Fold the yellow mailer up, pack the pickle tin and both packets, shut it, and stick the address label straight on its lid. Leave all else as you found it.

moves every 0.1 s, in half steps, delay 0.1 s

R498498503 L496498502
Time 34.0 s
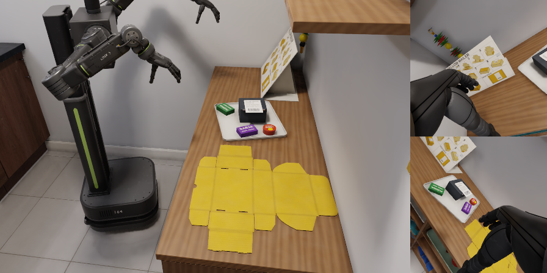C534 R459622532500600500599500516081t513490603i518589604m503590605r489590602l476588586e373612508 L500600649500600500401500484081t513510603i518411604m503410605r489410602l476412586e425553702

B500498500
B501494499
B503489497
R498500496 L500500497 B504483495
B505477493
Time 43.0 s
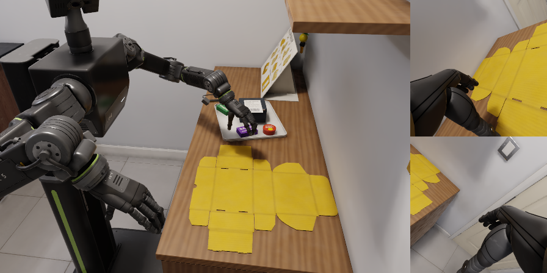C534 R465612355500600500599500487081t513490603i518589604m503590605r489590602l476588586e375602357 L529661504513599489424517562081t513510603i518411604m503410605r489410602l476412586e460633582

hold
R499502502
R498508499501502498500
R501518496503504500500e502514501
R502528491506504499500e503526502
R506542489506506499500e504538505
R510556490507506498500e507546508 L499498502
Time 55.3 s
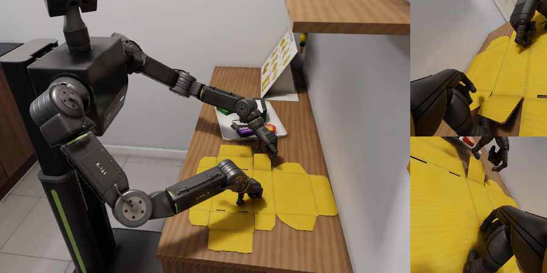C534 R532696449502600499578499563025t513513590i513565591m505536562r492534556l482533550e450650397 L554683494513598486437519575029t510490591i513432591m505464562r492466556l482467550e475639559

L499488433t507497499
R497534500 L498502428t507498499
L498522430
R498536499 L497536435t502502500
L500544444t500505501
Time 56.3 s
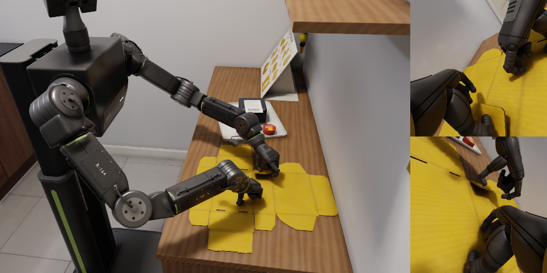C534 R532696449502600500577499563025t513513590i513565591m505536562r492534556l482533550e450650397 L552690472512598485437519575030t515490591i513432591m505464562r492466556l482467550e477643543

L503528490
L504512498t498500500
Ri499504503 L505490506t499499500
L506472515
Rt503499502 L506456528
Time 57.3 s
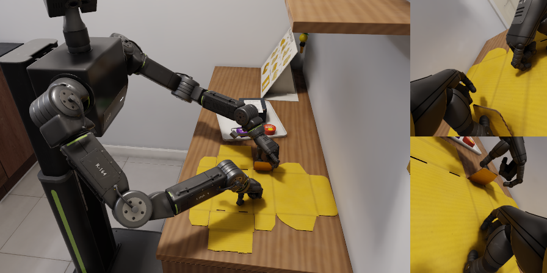C534 R532696449502600500577499563025t513513590i513565591m505536562r492534556l482533550e450650397 L553682481513598485437520575028t513489591i513432591m505464562r492466556l482467550e477640553

Ri499505504 L506474545
L495452536
L461452518502494501500
L423468498502488504500
Rt504499502 L393492481502482504500
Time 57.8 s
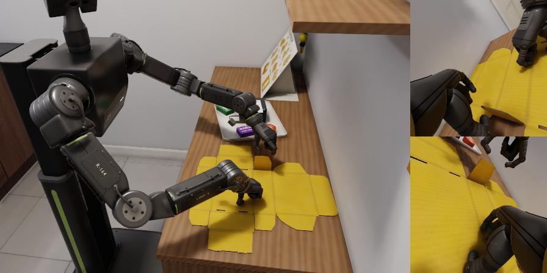C534 R532696449502600500577499563025t513513590i513565591m505536562r492534556l482533550e450650397 L547675488513598486435519573028t513489591i513432591m505464562r492466556l482467550e474639562

L381504471502480504500
Ri499506503 L377512466502480504500
L376514465502480504500
L374514463502478504500
L373518465502478504500
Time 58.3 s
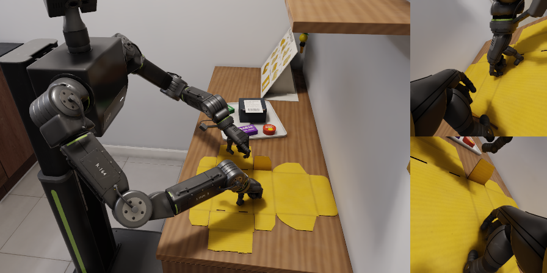C534 R532696449502600500577499563025t513513590i513565591m505536562r492534556l482533550e450650397 L521676481513599490424517563028t513489591i513432591m505464562r492466556l482467550e462648565

Rt504499503 L376528470501478506500
L382540477501478506500
R497534500 L397556486502480504500
L415564492502482504500
L436564498502486504500
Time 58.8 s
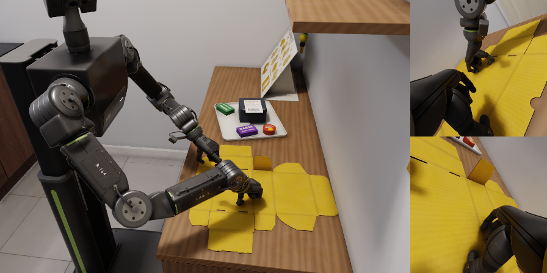C534 R532696449502600500577499563025t513513590i513566591m505536562r492534556l482533550e450650397 L497684477512599492415514551028t513489591i513432591m505464562r492466556l482467550e446658562

Ri499506504 L454554500502488504500
L474536500
hold
hold
hold
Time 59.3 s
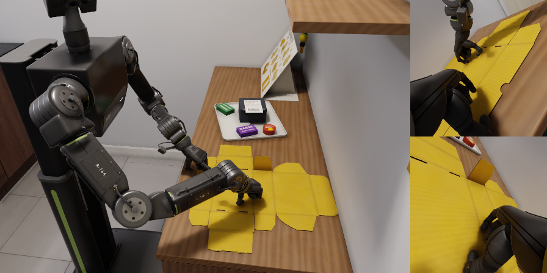C534 R532696449502600500577498563025t513513590i513566591m505536562r492534556l482533550e450650397 L490691478511599494412513546028t513489591i513432591m505464562r492466556l482467550e439660562

Ri499507503
L504502501
hold
Rt504498503
L507504501
L510506503
hold
L509504502
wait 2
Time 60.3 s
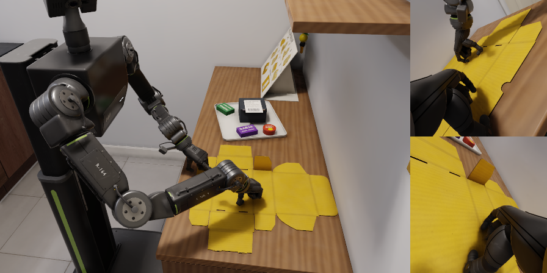C534 R532696449502600500577498563025t513513590i513566591m505536562r492534556l482533550e450650397 L491692478511599494412513546028t513489591i513432591m505464562r492466556l482467550e440660562

hold
Ri498507503 L503514500
L502526497
L504530498e500500500
L510524497
Ri498508503 L516516499
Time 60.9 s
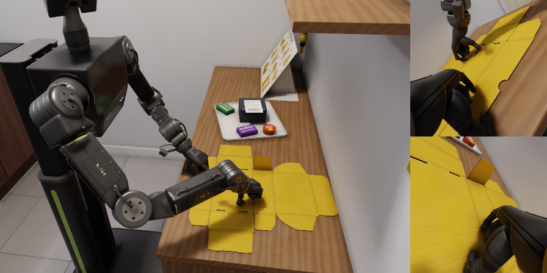C534 R532696449502600500577498563025t513513590i513566591m505536562r492534556l482533550e450650397 L491695477511599494412513546028t513489591i513432591m505464562r492466556l482467550e439660562

L521508499
L521506499
L518506499
L513504500t499500500
Rt504497503 L513502500
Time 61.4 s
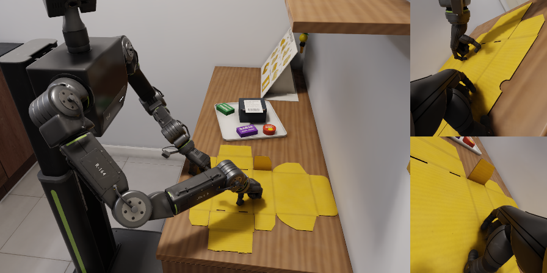C534 R532696449502600500577498563025t513514590i513566591m505536562r492534556l482533550e450650397 L493695477511599494412512546030t514490591i513432591m505464562r492466556l482467550e441660561

L510498500
Ri499507504 L510492500t498498499
L510488500t498497499
L510486500
L513484500t498496498
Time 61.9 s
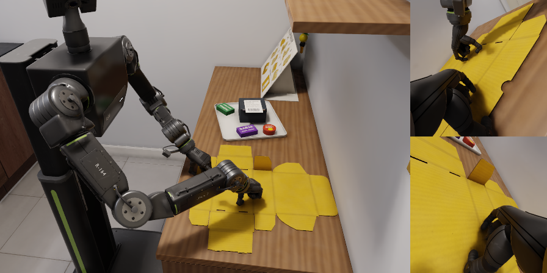C534 R532696449502600500577498563025t513513590i513566591m505536562r492534556l482533550e450650397 L494694477511599494412512546031t514491592i513432591m505464562r492466556l482467550e442660561

L513484500t497496498
Rt504497504 L514482498t497495497
L514484498
Rt504496504 L513488500t497495497
L507496501t501501500
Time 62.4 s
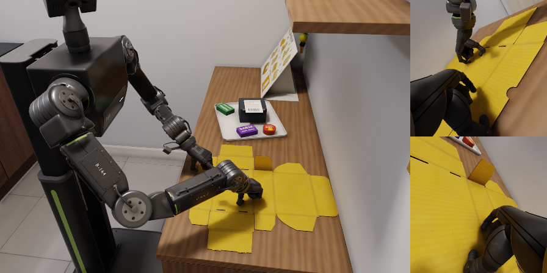C534 R532696449502600500578498563025t513513590i513566591m505536562r492534556l482533550e450650397 L495690477511599494412513546026t511486590i513432591m505464562r492466556l482467550e443660561

Lt502503501
hold
hold
L488504503
Rt503496503 L474508505
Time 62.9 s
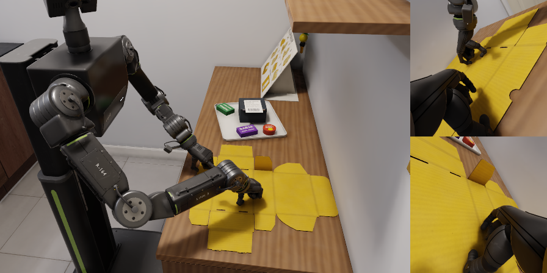C534 R532696449502600500577498563025t513513590i513566591m505536562r492534556l482533550e450650397 L495690477511599494412513546028t513489590i513432591m505464562r492466556l482467550e443660561

L475508506
hold
hold
Rt503495503
Ri499508503
L503502500
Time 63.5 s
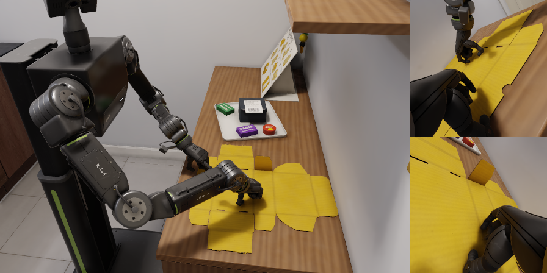C534 R532696449502600500578498563025t513513590i513566591m505536562r492534556l482533550e450650397 L491691478511599494412513546028t513489590i513432591m505464562r492466556l482467550e440660562

hold
hold
L501502498
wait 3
L507518501500502500500
L509532502
Rt503495504 L509536502
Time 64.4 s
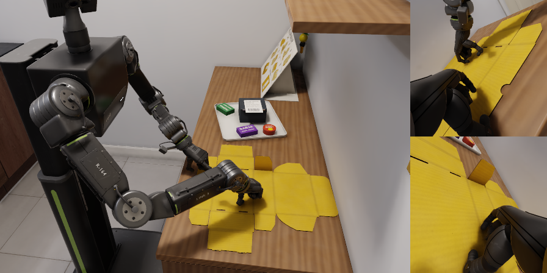C534 R532696449502600500578498563025t513513590i513566591m505536562r492534556l482533550e450650397 L491693478511599494413513547028t513489590i513432591m505464562r492466556l482467550e440660562

L510528500500502500500
L516516499
L521508499
L521506499
hold
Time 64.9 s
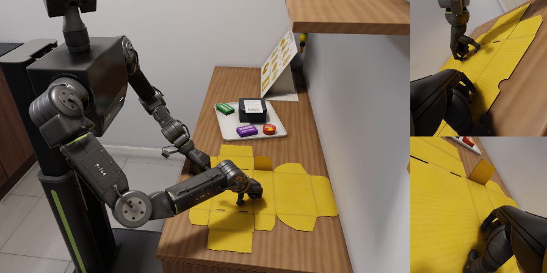C534 R532696449502600500578498563025t513514590i513566591m505536562r492534556l482533550e450650397 L493695478511599494413513548029t513489590i513432591m505464562r492466556l482467550e441660562

L513504500t499500500
R497534500t503494503 L512502501
L512498501
Rt503493503i499507503 L510492500t498498500
L510488500
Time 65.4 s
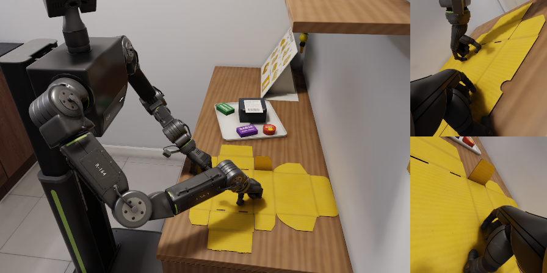C534 R532696449502600500578498563025t513514590i513566591m505536562r492534556l482533550e450650397 L494695478511599494413513548031t514491591i513432591m505464562r492466556l482467550e441660562

L510484500t497497499
L513484500t497496498
L513482500
Ri499507503 L516482499t497495498
L516482499t497495497
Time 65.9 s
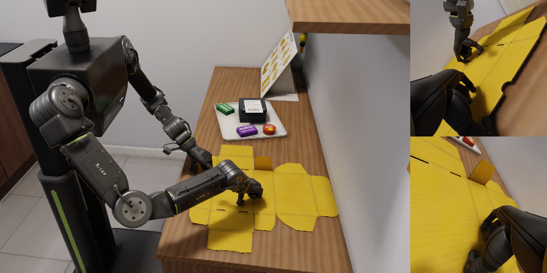C534 R532696449502600500578499563025t513514591i513566591m505536562r492534556l482533550e450650398 L495691478512599494413513548029t513490591i513432591m505464562r492466556l482467550e442660561

Rt503492503 Lt498496498
L506494499t501501500
Lt501503501
Lt501503501
hold
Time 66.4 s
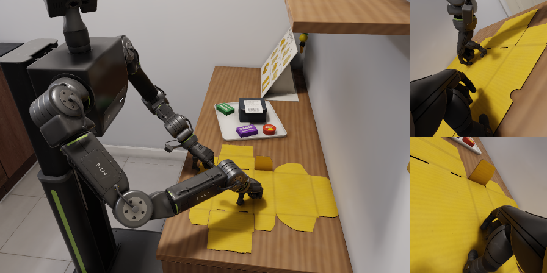C534 R532696449502600499578499563025t513513591i513566591m505536562r492534556l482533550e451650398 L496690477512599494413513548028t513489590i513432591m505464562r492466556l482467550e443659561

hold
L486506502e494498508
Ri499506503 L472510504
L472510504
L485506503
hold
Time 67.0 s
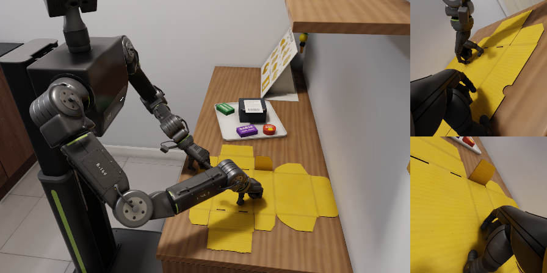C534 R532696449502600499578499563025t513513591i513566591m505536562r492534556l482533550e451650398 L492691478512599494413513548029t513489591i513432591m505464562r492466556l482467550e441659563

hold
hold
L504518501
Rt503492502 L506532502
L507536501
L510528500
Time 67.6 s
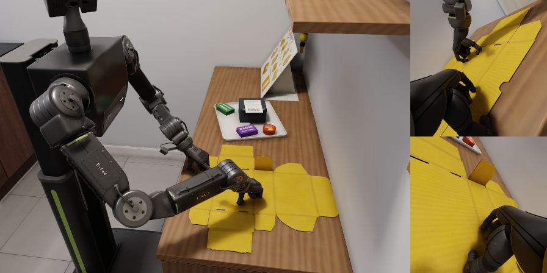C534 R532696449502600499578499563025t513513591i513566592m505536562r492534556l482533550e451650398 L492694478512599494413513548029t513489591i513432591m505464562r492466556l482467550e440660563

L514516498
L520508497
L520506497
L517506498500502500500
L513504500
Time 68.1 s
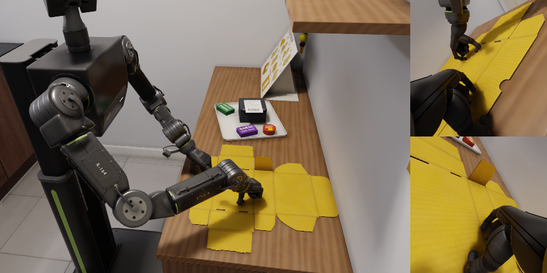C534 R532696449502600499578499563025t513513591i513566592m505536562r492534556l482533550e451650398 L494695478511599494413513548029t513490591i513432591m505464562r492466556l482467550e441660562

Rt503492501 L511502499t500499500
Ri499506502 L511498499
L510492497
L510488497t498497499
L510484497
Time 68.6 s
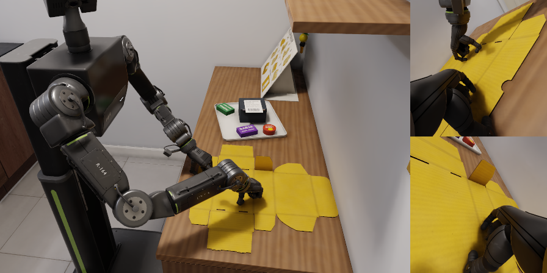C534 R532696449502600499578499563026t513513591i513566592m505536562r492534556l482533550e451650398 L495694478511599494414513549031t515491592i513432591m505464562r492466556l482467550e442659562

L511484499t497496498
L511482499t497495498
Rt504493500 L514482498
L514482498
L514486498t497494497
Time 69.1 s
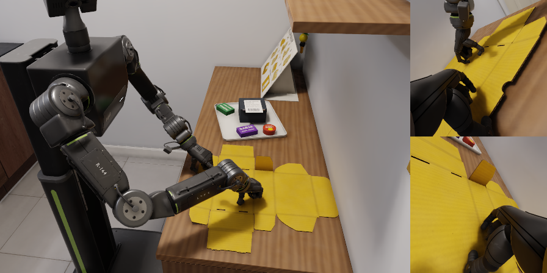C534 R532696449502600499578499563026t513513591i513566592m505536562r492534556l482533550e451650398 L496691478512599494414513548027t512488590i513432591m505464562r492466556l482467550e443659562

Lt500501500
Rt502495500i500502501 Lt501502501
Rt501501500i501497500m500500499r500500499
Rt501506499i501493498m500500497r500500497l501500498 Lt501502500
Rt501508499i502490498
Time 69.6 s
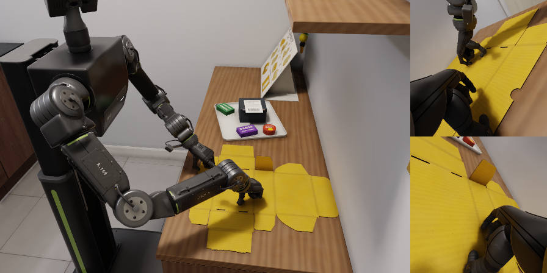C534 R532696449501600499578499563024t513514590i513565590m505536561r492534555l482533549e451650398 L496690478512599494414513549028t513488591i513432591m505464562r492466556l482467550e444659562

Ri501491499m500500497 L494504501
Ri500498501m500500497r500500498l501500498 L479508504
R502530501t501501501i499503501r500500498 L474510505
R502532501t501500502i499505502m500500497r500500498l500500498 L480508503
Rt501499502i499505502r500500498
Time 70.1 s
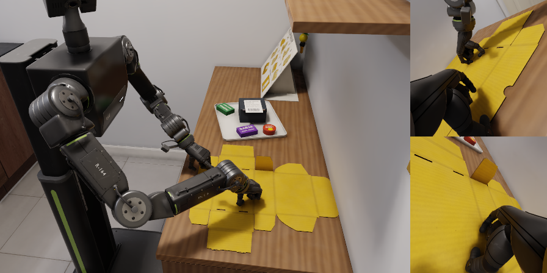C534 R531697449501600499578500563017t512518588i515558589m505536557r492534552l483533546e450650397 L492690478512599494414513549028t513489590i513432591m505464562r492466556l482467550e441659563

Rt501498502i499506502m500501499r500501499l500501499
Rt501497502m500500501l500501500 L504504501500500503500
Rm500500503r500501501l500501501
Rt501497502r500500502l500500502
Ri499504502m500500503 L506504499
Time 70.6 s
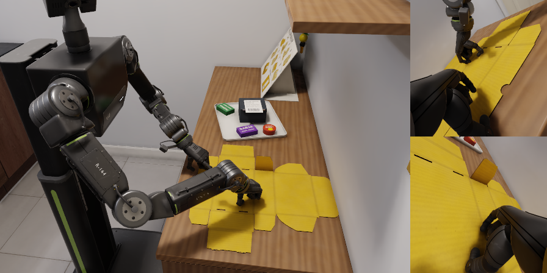C534 R531696449501600499578500563019t512517589i514561589m505536558r492534552l482534546e450650398 L491690478511599494413513549028t513489590i513432591m505464562r492466556l482467550e441659563

Rr500500502 L507510488
Ri499504502m500500502l500500501 L506518476
L504522465e506512469
Rt501497501l500500501 L503524464
Rm500500501r500500501 L506522472
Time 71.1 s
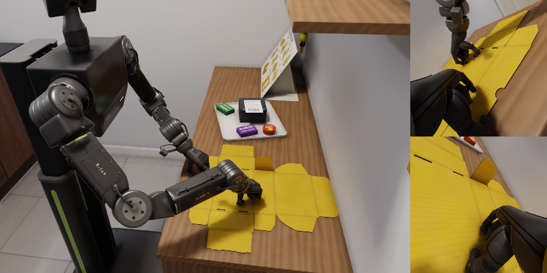C534 R532696449501600499578500563020t512516589i514561589m505536560r492534553l482533548e451650398 L491693474511599494413513549028t513489590i513432591m505464562r492466556l482467550e442661559

L509520485
L516514495
L521508499
L521504499
L517504498
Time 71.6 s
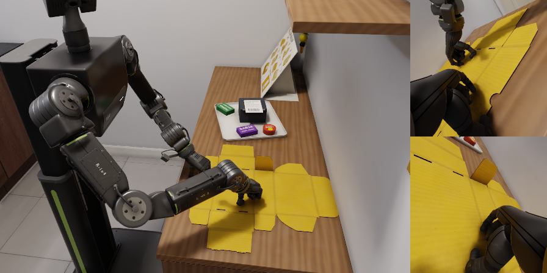C534 R532696449501600499578500563020t512516589i514561589m505536561r492534554l482533549e450650398 L493695472511599494413512549029t513490591i513432591m505464562r492466556l482467550e443662556

hold
Lt499498500
hold
R500534500 L510506500t499497499
Lt498496499
hold
L511506499t498496499
L514506498t498496499
L517506498t498495499
L516504499t497495499
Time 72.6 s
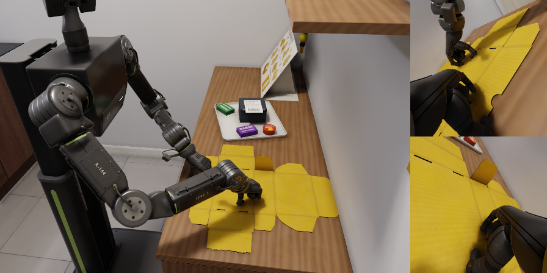C534 R532696449502600499578500563020t511516589i514562589m505536561r492534554l482533549e450650398 L494695472510599494413512549030t514491591i513432591m505464562r492466556l482467550e443662556

L516502499
L514500498t497494498
R501536498 L514496498
L514492498t496493497
L514490498
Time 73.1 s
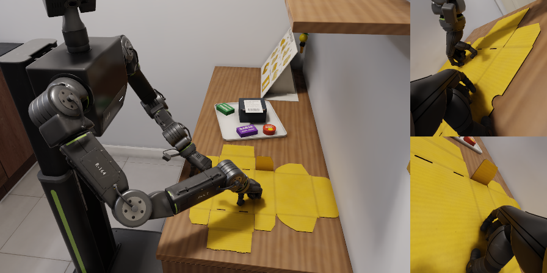C534 R532696449502600499578499563020t511516589i514562589m505536561r492534554l482533549e451650398 L494695472510599494413512548030t513491592i513432591m505464562r492466556l482467550e443662556

L515488497
L514490498t498494497
Lt498494496
hold
hold
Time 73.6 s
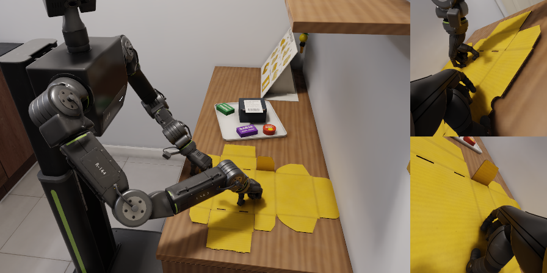C534 R532696449502600499578499563020t511516589i514562589m505536561r492534554l482533549e451650398 L494693472511599494413512548029t513490591i513432591m505464562r492466556l482467550e444661556

L515500497500502500500t498494496
L516498495500504500500
L516494495t498494495
L518492496
L519490495
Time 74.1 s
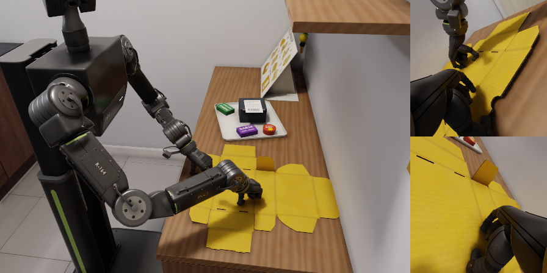C534 R532696449502600499578499563020t511516589i514562589m505536561r492534554l482533549e451650398 L495692472510599494414512550029t513490591i513432591m505464562r492466556l482467550e445661556

L519488495
L519488495
L522488494t497493494
L524486496
L525484494
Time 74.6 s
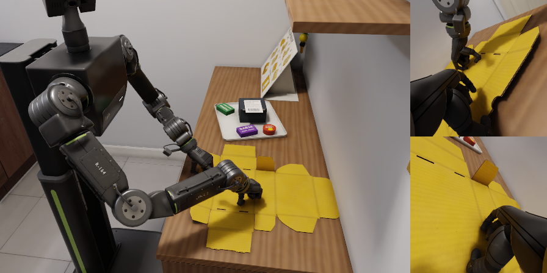C534 R532696449502600499578499563020t511516589i514562589m505536561r492534554l482533549e451650398 L495689472510599494414512550029t513490591i513432591m505464562r492466556l482467550e446661556

L531482493
L533480493
L542478492
L547478491
L556482490
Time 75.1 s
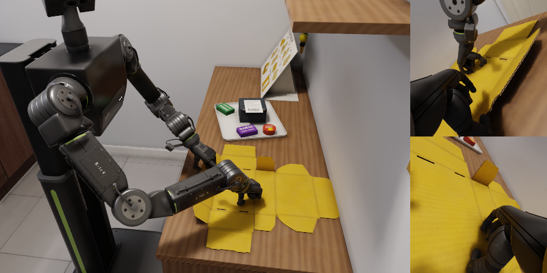C534 R532696449502600499578499563020t510517589i514563589m505536561r492534554l482533549e451650398 L499683471510599494414512550027t513488590i513432591m505464562r492466556l482467550e450660554

L563486488t497495496
L570496488t498498497
R501538498 L575506488e537486485
L577518489t502505500e534488486
R500536497 L574530489t503507501e527490485
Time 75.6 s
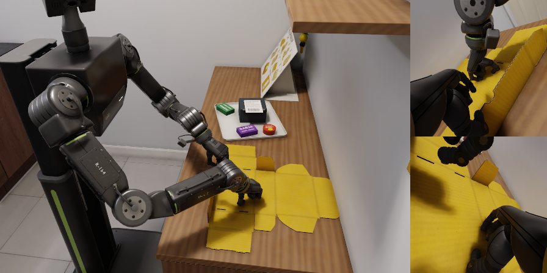C534 R532696449502600499578499563021t511516589i514562589m505536561r492534554l482533549e451650398 L511679469511599494414512550019t509480587i513432591m505464562r492466556l482467550e458657550

L566540490t504509502e519494485
L556546493t505510502
R500534497 L543538493t504510501
L528524496
L503504500
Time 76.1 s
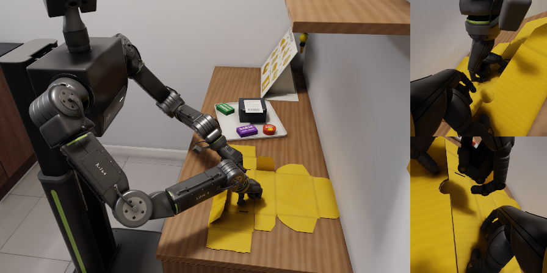C534 R532696449502600499577500563021t511516589i514562589m505536561r492534554l482533549e451650398 L521685467510599494414512550030t514490591i513432591m505464562r492466556l482467550e462656547

L478486506
L457480507
L443480509t499501498
L440490509
L443500514t499500498
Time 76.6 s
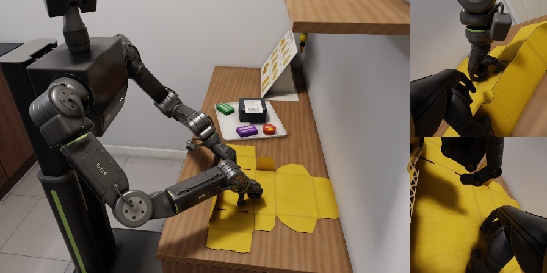C534 R532696449501600499577500563021t511516589i514562589m505536561r492534554l482533549e451650398 L512682469511599494414513550030t514491591i513432591m505464562r492466556l482467550e457657551

L464510543498504496500t499500498
L484514576495508494500
L500518604495512491500t499500499
L506518613493512489500t500499500
L507518615493512489500e458436619
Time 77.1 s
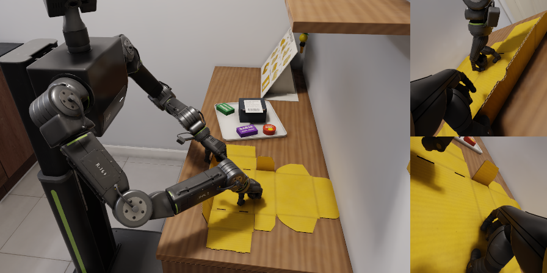C534 R532696449501600499577500563021t511516589i514562589m505536561r492534554l482533549e451650398 L508684484516598490418519554029t513489590i513432591m505464562r492466556l482467550e449653568

L508516607493510489500e461430609
L507512576495508494500e475446574
hold
L504504511
hold
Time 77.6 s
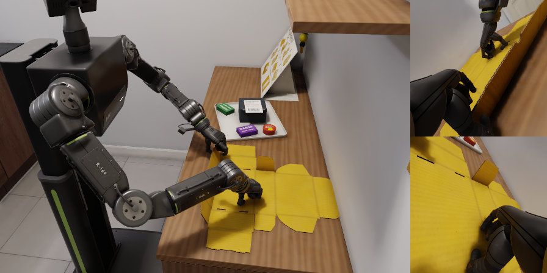C534 R532696449501600499577500563021t511516589i514562589m505536561r492534554l482533549e450650398 L508686499520597485422525557028t513489591i513432591m505464562r492466556l482467550e444644583

hold
hold
hold
L506504499
L507504498
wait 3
L514500508
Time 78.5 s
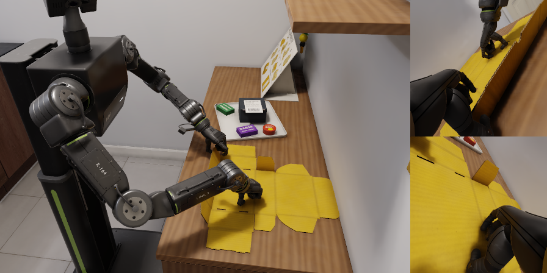C534 R532696449501600499577500563021t511516589i514562589m505536561r492534554l482533549e451650398 L509686498520597485422525557028t513489591i513432591m505464562r492466556l482467550e444644583

L523496516500502500500
L540490511500512500500
L552484498502522501500
L558480477502532501500
L558478461499534502500t499500500
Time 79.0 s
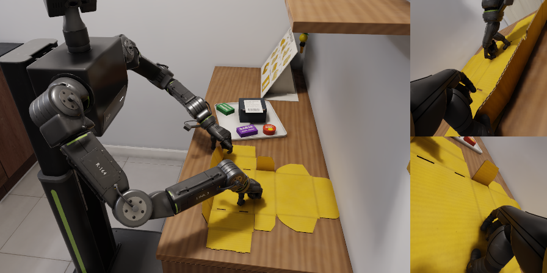C534 R532696449502600499577500563021t511516589i514562589m505536561r492534554l482533549e450650398 L516683499519597484428524565029t514489591i513432591m505464562r492466556l482467550e451639583

L546480444499536502500
L533484434500536500500
L515490428500536500500
L499496429500536500500
L485502435499536502500
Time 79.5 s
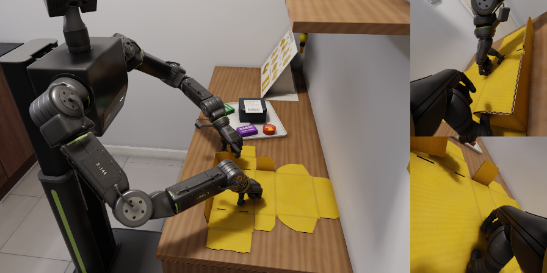C534 R532696449501600499577500563021t511516589i514562589m505536561r492534554l482533549e450650398 L521680486514597480448525582029t512489591i513432591m505464562r492466556l482467550e464636577

L474506445499534502500
L473508459500528500500t501499499
L479508471
L503502500500494500500
L525498530500474503500
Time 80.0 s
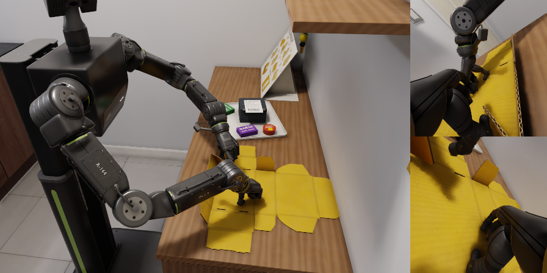C534 R532696449501600499577500563021t511516589i514562589m505536561r492534554l482533549e450650398 L516681478511597478462525589028t513488590i513432591m505464562r492466556l482467550e468636573

L537496557500462503500t500501500
L533500569499458502500
L519504570500462500500
L506504568500466500500
L499484563502474501500
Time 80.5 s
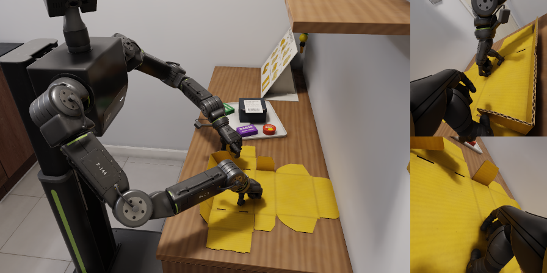C534 R532696449501600499577500563021t511516589i514562589m505536561r492534554l482533549e450650398 L520680491515597481439525575028t513489590i513432591m505464562r492466556l482467550e460637580

L501464564502482501500
L513470581502486501500
L529492603503486502500
L538516621503486502500
L542530626503486502500
